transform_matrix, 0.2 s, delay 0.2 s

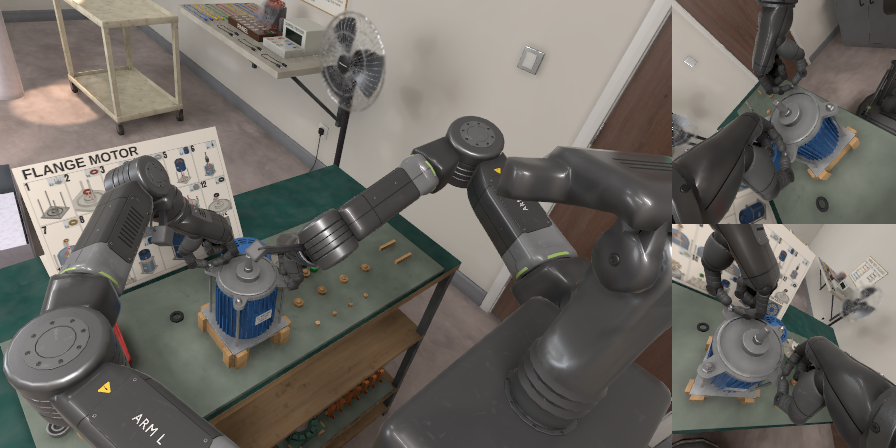R 432 -53 1045, 1 0 -100, 93 -36 1, 0, tips 17 35 106, 19 56 108, 6 44 70, -10 41 62, -21 39 56. L 534 48 1043, 0 0 -100, 27 96 -1, 1, tips 17 -35 106, 19 -57 108, 7 -44 68, -10 -40 60, -21 -40 55. Base. Camera -4 337 1664, 52 -59 -62, -64 -75 17
right matrix: 0.357 0.934 0.006 0.432 0.934 -0.357 -0.001 -0.053 0.001 0.006 -1.000 1.045; gripper: 0.000; thumb: 0.017 0.035 0.106; index: 0.019 0.056 0.108; middle: 0.006 0.044 0.070; ring: -0.010 0.041 0.062; little: -0.021 0.039 0.056
left matrix: -0.962 0.274 -0.004 0.534 0.274 0.962 -0.004 0.048 0.002 -0.005 -1.000 1.043; gripper: 0.001; thumb: 0.017 -0.035 0.106; index: 0.019 -0.057 0.108; middle: 0.007 -0.044 0.068; ring: -0.010 -0.040 0.060; little: -0.021 -0.040 0.055
base: 0.000 0.000 0.000

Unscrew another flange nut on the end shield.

right matrix: -0.383 0.924 0.010 0.434 0.924 0.383 0.007 -0.052 0.003 0.012 -1.000 1.044; thumb: 0.018 0.039 0.104; index: 0.019 0.053 0.106; middle: 0.006 0.044 0.069
left matrix: -0.887 -0.461 0.002 0.535 -0.461 0.887 -0.003 0.051 -0.001 -0.004 -1.000 1.043; gripper: 0.000; thumb: 0.019 -0.045 0.101; index: 0.020 -0.046 0.102; middle: 0.007 -0.044 0.064; ring: -0.010 -0.041 0.057; little: -0.021 -0.041 0.052
